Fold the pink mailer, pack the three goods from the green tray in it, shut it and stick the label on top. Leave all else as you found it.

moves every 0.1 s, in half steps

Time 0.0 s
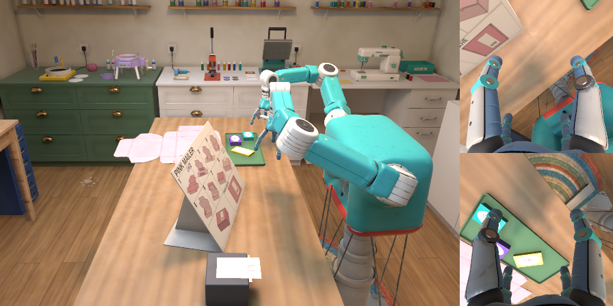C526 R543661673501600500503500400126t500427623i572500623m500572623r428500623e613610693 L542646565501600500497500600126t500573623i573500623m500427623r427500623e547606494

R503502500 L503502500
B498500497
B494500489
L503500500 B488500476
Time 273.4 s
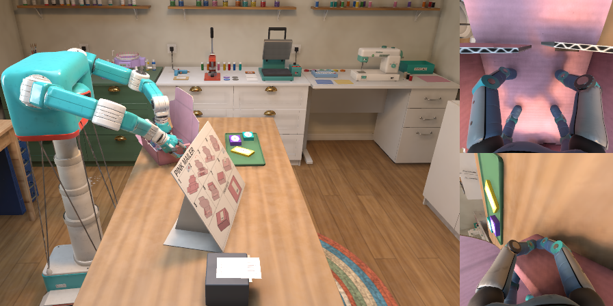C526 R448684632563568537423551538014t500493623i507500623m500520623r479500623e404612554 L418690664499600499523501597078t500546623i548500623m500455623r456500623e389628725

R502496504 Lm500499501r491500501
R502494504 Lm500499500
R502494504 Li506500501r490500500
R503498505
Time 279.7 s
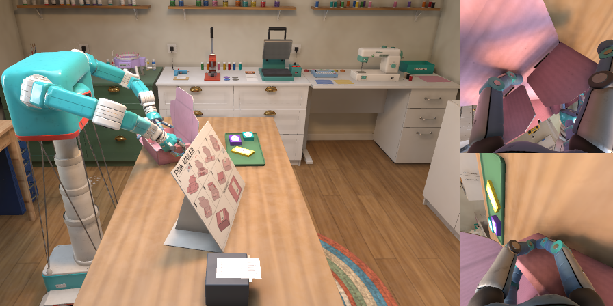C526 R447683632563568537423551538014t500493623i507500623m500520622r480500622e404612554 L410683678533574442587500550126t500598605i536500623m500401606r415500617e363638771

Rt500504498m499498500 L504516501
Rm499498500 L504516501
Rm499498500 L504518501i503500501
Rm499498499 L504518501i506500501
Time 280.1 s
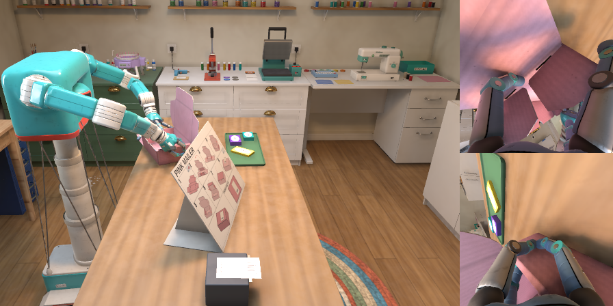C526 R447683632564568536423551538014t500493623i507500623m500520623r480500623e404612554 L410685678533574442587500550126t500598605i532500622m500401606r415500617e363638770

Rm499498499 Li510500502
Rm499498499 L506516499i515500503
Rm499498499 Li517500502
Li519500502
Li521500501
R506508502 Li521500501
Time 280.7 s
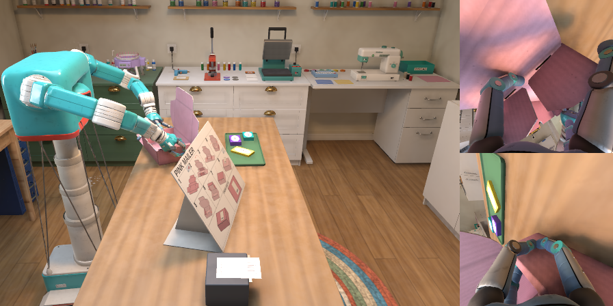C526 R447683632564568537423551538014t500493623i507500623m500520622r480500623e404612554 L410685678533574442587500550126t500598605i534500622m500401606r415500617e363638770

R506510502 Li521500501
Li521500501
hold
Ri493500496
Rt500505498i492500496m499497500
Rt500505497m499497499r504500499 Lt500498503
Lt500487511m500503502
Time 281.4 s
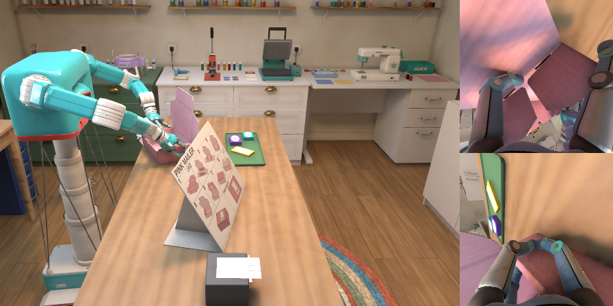C526 R447683632564568537423551538013t500493623i507500623m500520623r480500623e404612554 L410685677534574442587500549126t500597607i535500622m500401606r415500617e363638770

Rt500505497 Lt500485512
hold
Lt500483511
Lt500481511
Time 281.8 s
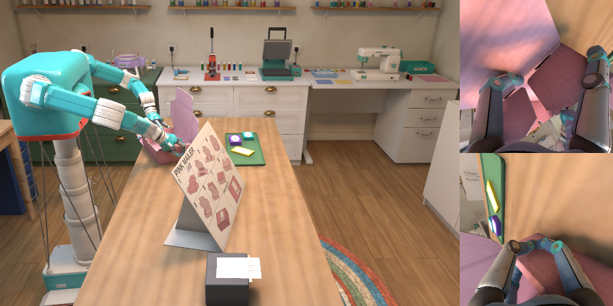C526 R447683632564568537423551538013t500493623i507500623m500520622r480500623e404612554 L411685678534574442587499550126t500589614i535500622m500401606r415500617e363638770

Lt500482510
Ri491500495r503499499 Lt500485508m499503503
hold
hold
Li502500502m500503503
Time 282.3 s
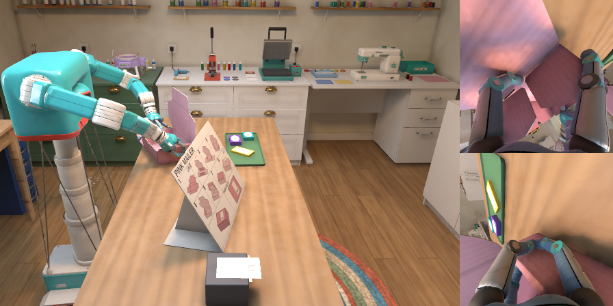C526 R447683632564568537423551538013t500493623i507500623m500520622r480500623e404612554 L411684678535574442586499550126t500584617i535500622m500402607r415500617e362638771

Li503500502m500512510
Li505500503
Li508500503m500510508
L502518497500502503500i512500503m499507506
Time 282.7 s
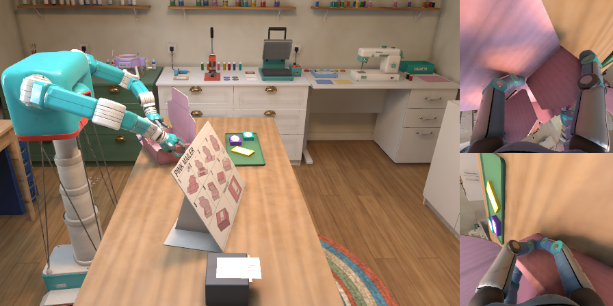C526 R447683632564568536423551538013t500493623i507500623m500520622r480500623e404612554 L411685678534574442587499550126t500583618i532500623m500405610r415500617e362638771

L504518495i517500502m499506505
Li520500501m499505504
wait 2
L502520497
L502522497
L505524497498500506500
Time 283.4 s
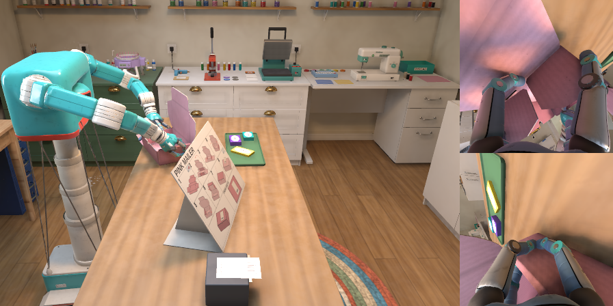C526 R447683632564568537423551538013t500493623i507500623m500520622r480500623e404612554 L410685678534574442587499550126t500583618i532500623m500405610r415500617e362638771

L507524498497500510500
L507524498496500512500i505500500m500507506
L507522498494500513500i510500501
L508522499493500515500i516500501
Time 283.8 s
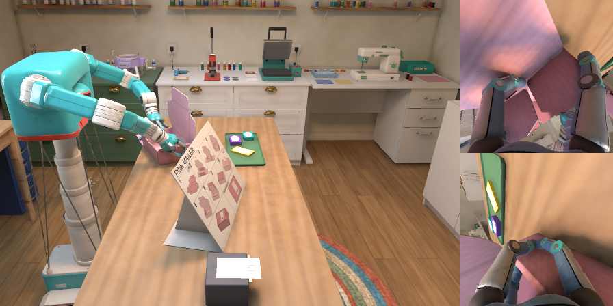C526 R447683632564568536423551538013t500493623i507500623m500520622r480500623e404612554 L411685679530574440587505549126t500581619i529500622m500406611r415500617e363637771

L510520497492500514500i521500502
L510518497493500512500
L510520497493500512500
L510520497494498511500
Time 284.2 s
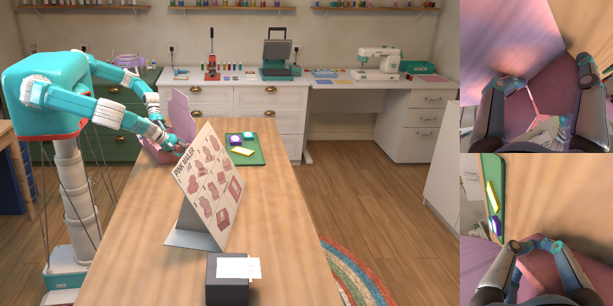C526 R447683632564568536423551538013t500493623i507500623m500520622r480500623e404612554 L411686679525574438587512548126t500580620i529500621m500407611r415500617e364637770

hold
hold
R504514501
R506520499
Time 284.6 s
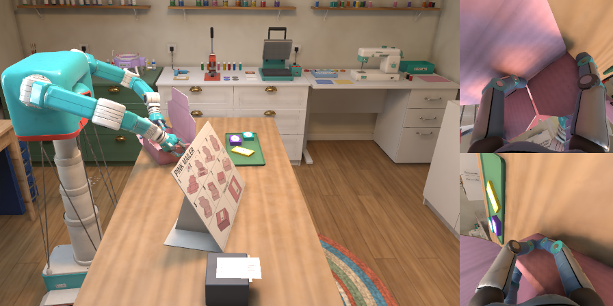C526 R448683632564568537423552538013t500493623i507500623m500519622r480500623e404612554 L411686679524574437587513548126t500579620i529500621m500407611r415500617e364636770

R507524498
R508528496t500504498r504499499
R507532495
R507532495r504499498
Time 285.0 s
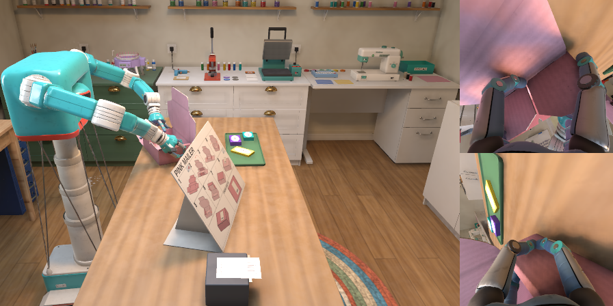C526 R448684632563568537423551538013t500493623i506500622m500519622r479500623e404613554 L411686679524574437587513548126t500579620i529500621m500407612r415500617e364637770

R508536493r504499498
R509540492i494500497m500496499r505500498
R509546492
R510548490
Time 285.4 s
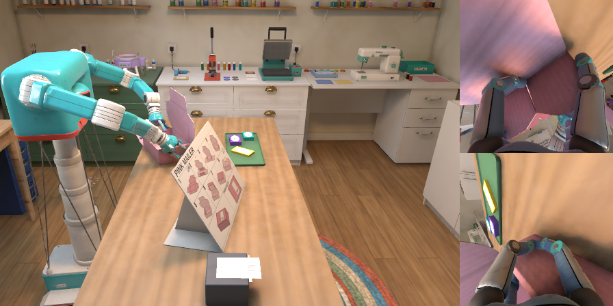C526 R448685632562569537422550538013t500493623i506500623m500519622r479500622e404613554 L411686679524574437587513548126t500578620i529500621m500408612r415500617e364637770

R510548490
hold
hold
R511548489
R513550487
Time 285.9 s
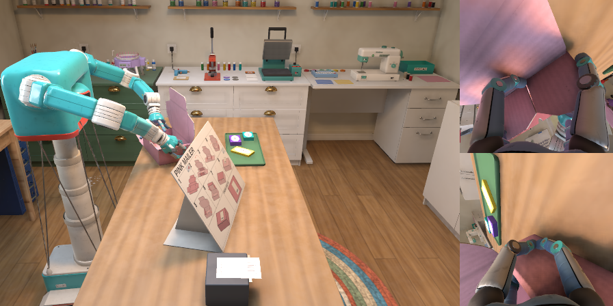C526 R448685632562569537422549538013t500493623i506500623m500519622r479500622e404613554 L411686679524574437587513548126t500578620i529500621m500408612r415500617e364637770

R512550484
R515552481
R516554480
R517556478
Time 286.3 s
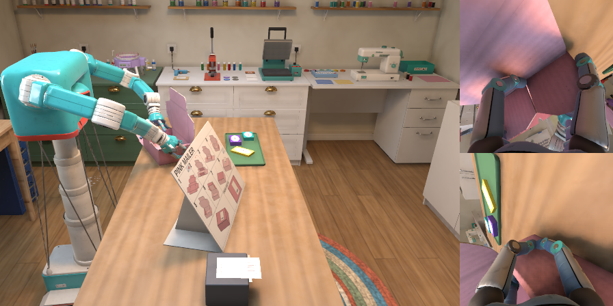C526 R448685632562569537422550537013t500493623i506500623m500519622r480500622e404612555 L411685679524574437587513548126t500578620i529500622m500408612r415500617e364637770

hold
hold
hold
R515548481
R512540484
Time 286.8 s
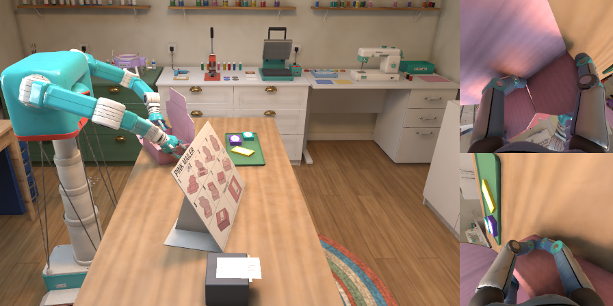C526 R448685632562570537422550537013t500493623i506500623m500519622r480500622e404612555 L411686679524574437587513548126t500578620i529500622m500408612r415500617e364637770

R510532487 L507520498
R510524490
R508518493
R507510495
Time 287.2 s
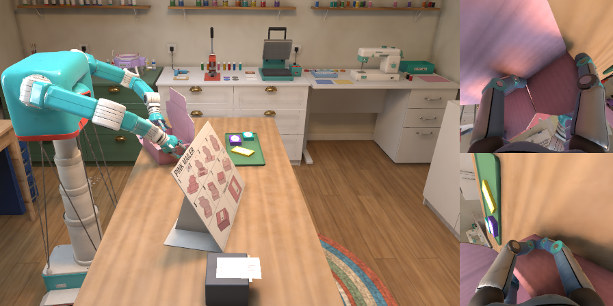C526 R448685632562569537422550538013t500493623i507500623m500520622r479500623e404612554 L411686679524574437587513548126t500578620i529500622m500408612r415500617e364637770

R504502498
R504496501497502500500
R505498504490500513500m500495498
R505504504482500526500
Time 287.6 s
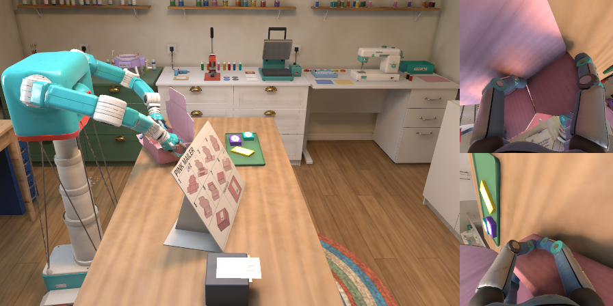C526 R448683631558574534419547536013t500493623i507500623m500519622r480500622e405609555 L411686678524574437587513548126t500578620i529500622m500408612r415500617e364637770

R505506504478500534500
R506506502477500538500
R506504502477500538500r503500499
R506504502476500537500i492500496
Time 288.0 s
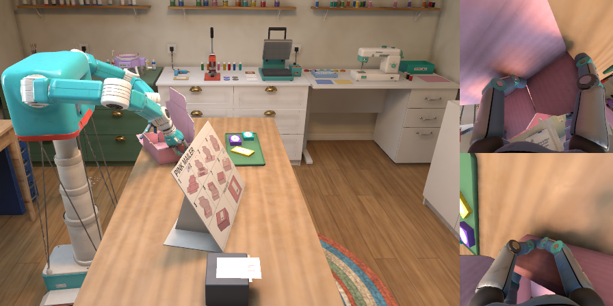C526 R448683632537590521410530530013t500492623i508500623m500519622r481500622e409598566 L411686678524574437587513548126t500578620i529500622m500408612r415500617e364637770

R508502503476500537500
R509502505480500535500
R509502505487500523500
R506504505
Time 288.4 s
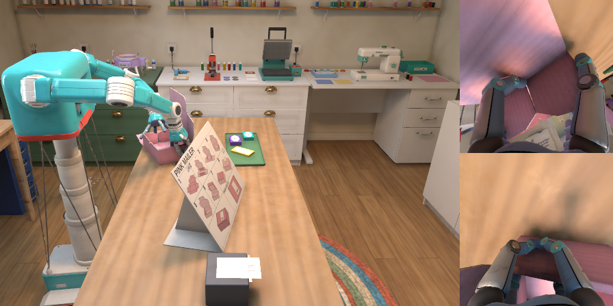C526 R448683631519598510405515528013t500492623i508500624m500519622r481500622e410599574 L411686678524574437587513548126t500578620i529500622m500408612r415500617e364637770

hold
hold
R508504503 L504514501500498500500
L502510501504498495500e478502518
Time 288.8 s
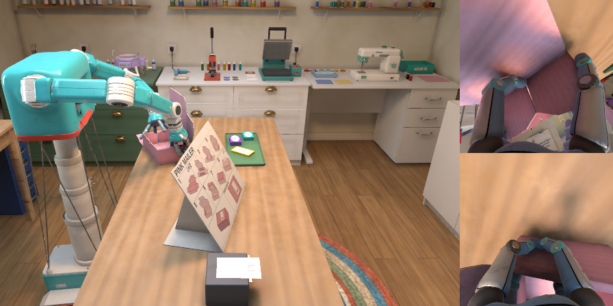C526 R447683631519598510405515528013t500492623i508500624m500519622r481500622e410599575 L411685678524574437587512548126t500578620i530500622m500408612r415500617e364637770

R510504503m501496498r502500499 L500504503506496492500e477500520
Rm501496498 L500500503507498491500
R512502501m501496498 L500500503506498489500i505500502
Rt500504498i493500496m501497499r500499500 L499496504507498491500i504500501
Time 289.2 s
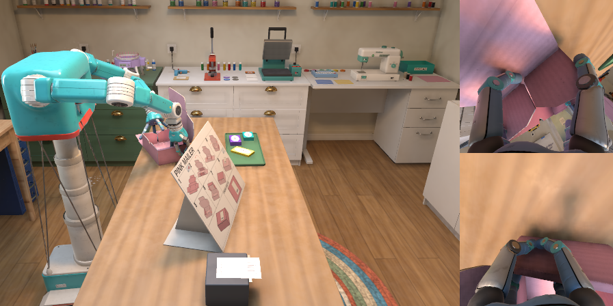C526 R447683631518598510405515528013t500492623i507500623m500520622r480500622e410599575 L410684679531574441587502549126t500576621i538500624m500409613r415500617e363636771

Rm501497499 L492490517i501500501m500506505
Rm501497499 L486484527506500499500i498500500m499506505
Rm501497499 L482478529506500502500i497500499m500506504
Rm501497499 L486474524506500505500
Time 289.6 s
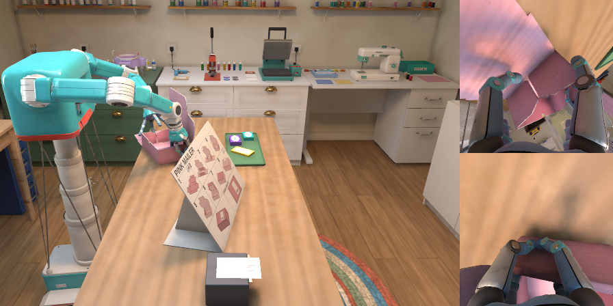C526 R447683631518598510405515528014t500492623i507500623m500520622r480500622e410599574 L406678684533576444587499550126t500573623i538500624m500416618r415500617e361633776

R510504500m501497499 L490476515506502505500e485474526
Rm501497499 L498490506e487484520
Rm501497499 Le483496515
Rm502497499 L506502502500500500500
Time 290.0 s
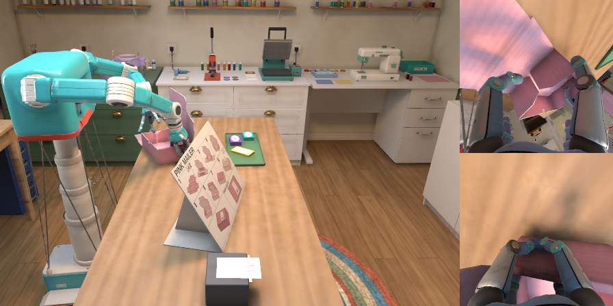C526 R447683631519598510405515528014t500492623i507500623m500520622r480500622e410599574 L405675685531578446587500549126t500573623i536500623m500420620r415500617e361629777

Rm502497499
Rm502497499
Rm502497499 L500498500502502501500
R509502505m502497499 L494484501503502505500
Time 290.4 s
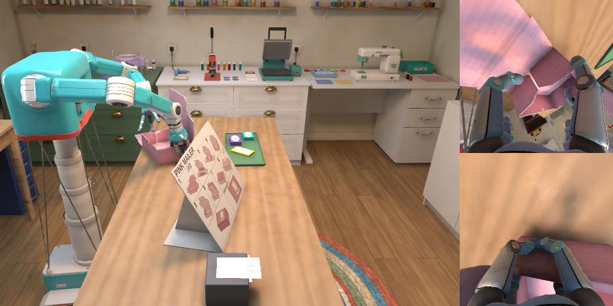C526 R447683631518598510405515528014t500492623i507500623m500520622r480500622e410599574 L405674685531578446587499549126t500573623i536500623m500420620r415500617e361629778

R509500505m502497499 L491472505505500507500
Rm502497499 L491466508506500505500
Rm502497499 L495476506
Rm502497499
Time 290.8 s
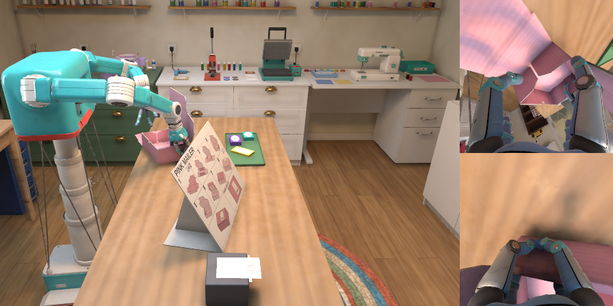C526 R447683631518598510405515528014t500492623i507500623m500520622r480500622e410598574 L402668686529581448587500549126t500573623i536500623m500420620r415500617e362624779

Rm502497498 L504502501502502501500
Rm502497498
Rm502497499
Rm502497499
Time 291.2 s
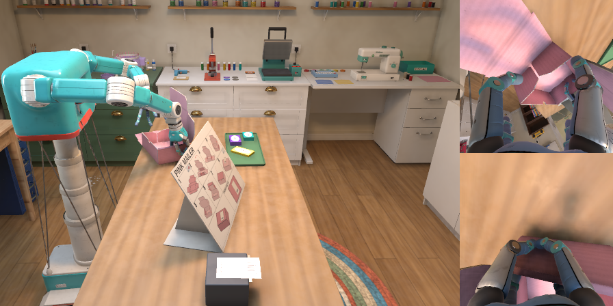C526 R447683631518598510405515528014t500492623i507500623m500520622r480500622e410598574 L402667687529581449587500549126t500573623i536500623m500420620r415500617e362624779

R509502502m502497499
R509500502m502497499
Rm502497499
Rm502497499
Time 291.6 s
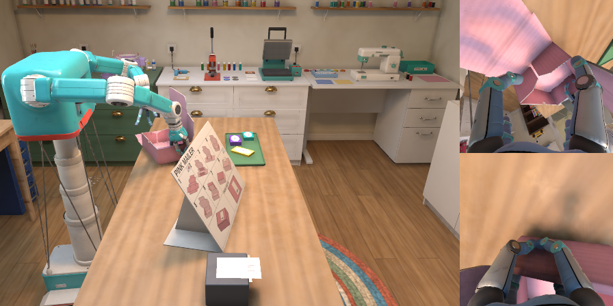C526 R447682631519598510405515528014t500492623i507500623m500520622r480500622e410598574 L402667687529581449587500549126t500573623i536500623m500420620r415500617e362624779

Rm502497499
Rm502497499
Rm502497499 L501502498t500494500i495500500m500513503r517500506
Rm502497499 L496496492500500500500
Rm502497499 L491490485498500499500t500494500m500511502r515500505
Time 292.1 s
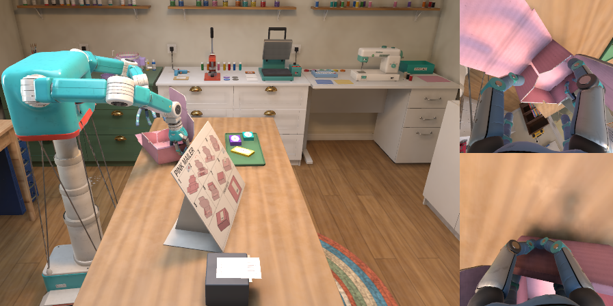C526 R447682631518598510405515528014t500492623i507500623m500520622r480500622e410598574 L401666685529581448587500549123t500567623i533500623m500431624r429500622e362624779

Rm502497499 L488488483497500500500t500495500i495500500r509500502
Rm502497499 L488488483497500500500t500496500i495500500m500503499r507500501
Rm502497499 L488488483498500499500t500496500i495500500m500504499r506500500
Rm502497499 L493488479498502496500t500494500i495500500m500504500r505500500
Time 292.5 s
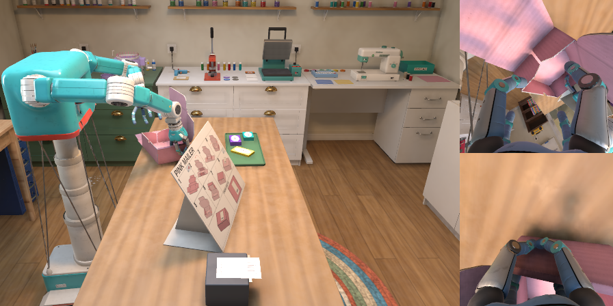C526 R447682631518598510405515528014t500492623i507500623m500520622r480500622e410598574 L397663681530579447587500549113t500562623i528500623m500436623r437500623e363625778

Rm502497499 L506494467501508488500t500493500i495500500m500505500r505500500e516504487
Rm502497499 L519498454505514484500t500493500i495500500m500505500r505500500
Rm502497499 L525502449508514481500t500494500i495500500m500505500r505500500
Rm502497499 L526502451506514479500t500494500i495500500m500505500r505500500
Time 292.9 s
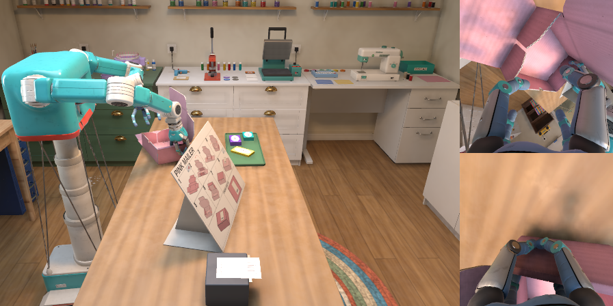C526 R447682631518598510405515528014t500492623i507500623m500520622r480500622e410598574 L401661671536576446590486541100t500554623i522500623m500441623r442500623e369626771

Rm502497499 L523500452506514479500t500494500i495500500m500505500r505500500
Rm502497499 L524500450509514479500t500495500i495500500m500505500r505500500
R509504502m502497499 L525502449509514479500t500495500i495500500m500505500r505500500
Rm502497499 L524502450509512479500t500495500i495500500m500505500r505500500e530506452
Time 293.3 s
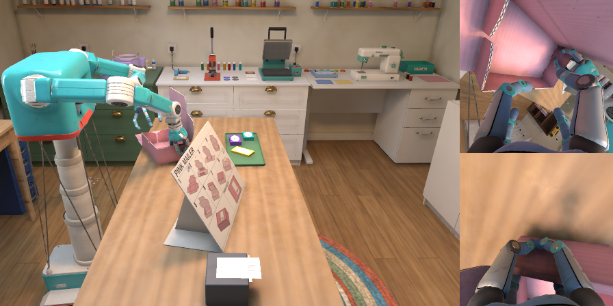C526 R447682631518598510405515528014t500492623i507500623m500520622r480500622e410598574 L406660661543573446590470531088t500548623i517500623m500446623r448500623e376628762

Rm502497499 L522502449509512479500t500495500i495500500m500505500r505500500
Rm502497499 L522502449509514479500t500495500i495500500m500505500r505500500
Rm502497499 L524504450509514479500t500495500i495500500m500505500r505500500
Rm502497499 L525506449510512480500t500495500i495500500m500505500r505500500
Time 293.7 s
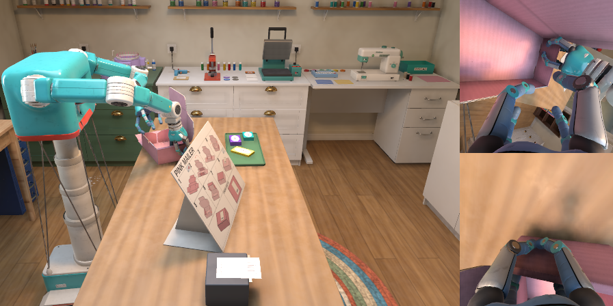C526 R447682631518598510405515528014t500492623i507500623m500520622r480500622e410598574 L410660650549568446586454520077t500542623i512500623m500452623r453500623e382628752

Rm502497499 L525508449510508485500t500495500i494500500m500505500r505500500e523502445
Rm502497499 L527510450506506489500t500495500i494500500m500505500r505500500e519502446
Rm502497499 L528512451t500495500i494500499m500505500r505500500e515506448
Rm502497499 L527516453t500495500i495500499m500505500r505500500e512508449
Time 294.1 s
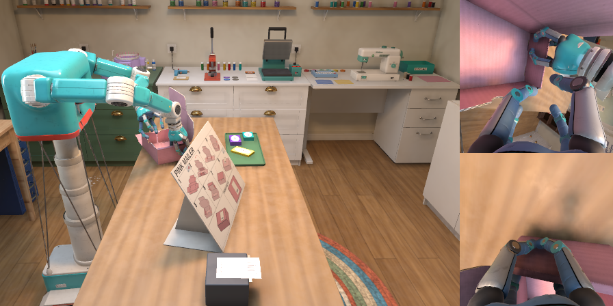C526 R447683631518598510405515528014t500492623i507500623m500520622r480500622e410598574 L416661639552567447584447516065t500536623i506500623m500457623r459500623e386628741

Rm502497499 L527518453t500495500m500505500r505500500
Rm502497499 L528518451t500495500i498500500m500505500r505500500
Rm502497499 L528518451t500495500m500505500r505500500
Rm502497499 L525518459t500495500m500505500r505500500
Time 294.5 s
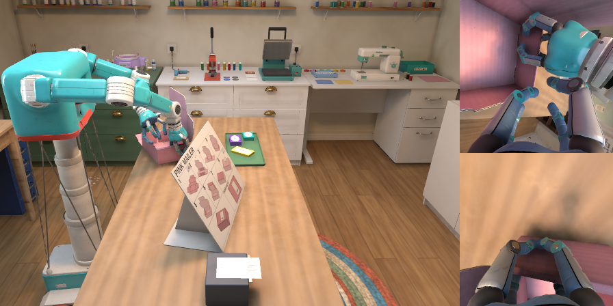C526 R447682631518598510405515528014t500492623i507500623m500520622r480500622e410598574 L421664629552567447584448516054t500530623i503500623m500463623r464500623e388629730

Rm502497499 L516512477t500495500m500505500r505500500
Rm502497499 Lt500495500m500505500r505500500
Rm502496499 Lt500495500m500505500r505500500
Rm502497499 Lt500495500m500505500r505500500
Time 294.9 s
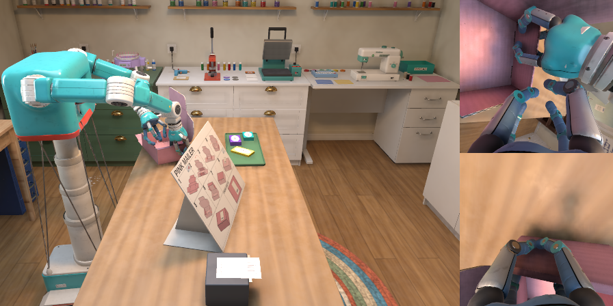C526 R447682631518598510405515528014t500492623i507500623m500520622r480500622e410598574 L422664628552567447584447516044t500525623i503500623m500467623r469500623e388630727

Rm502497499 Lt500495500m500505500r505500500
Rm502497499 Lt500495500m500505500r505500500
Rm502497499 Lt500495500m500505500r505500500
Rm502497498 Lt500495500m500505500r505500500
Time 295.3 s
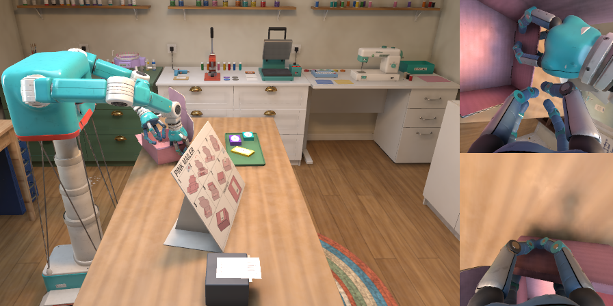C526 R447682631518598510405515528014t500492623i507500623m500520622r480500622e410598574 L422664628552567447584447516031t500518623i503500623m500473623r475500623e388630728

Rm502497498 Lt500495500m500505500r505500500
Rm502497499 Lt500495500m500505500r505500500
Rm502497499 Lt500495500m500505500r505500500
Rm502497499 Lt500495500m500505500r505500500
